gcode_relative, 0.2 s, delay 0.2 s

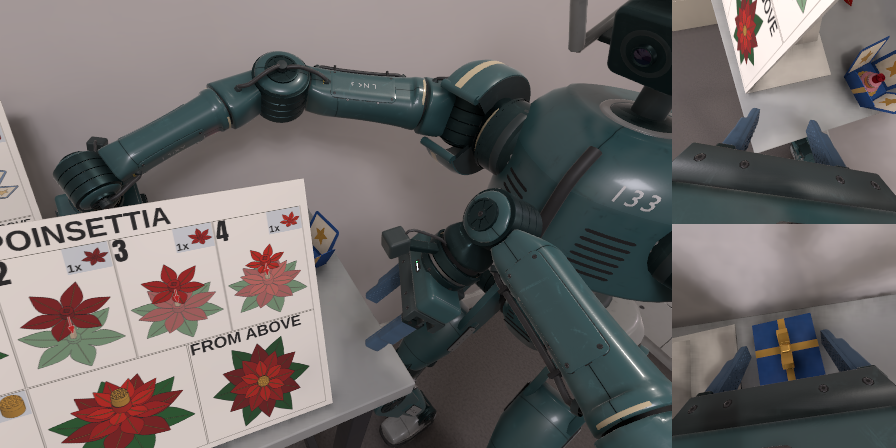R 594 -493 32, -6 -58 -81, -100 9 1, 98. L 347 -62 95, 39 -30 -87, -61 -79 0, 66. Base. Camera 612 156 539, -48 -59 -65, -82 56 10

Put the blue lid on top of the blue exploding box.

T1 G91 G1 X-0.3 Y0.1 Z-1.6 A0.0 B-0.2 C0.0 S95.1
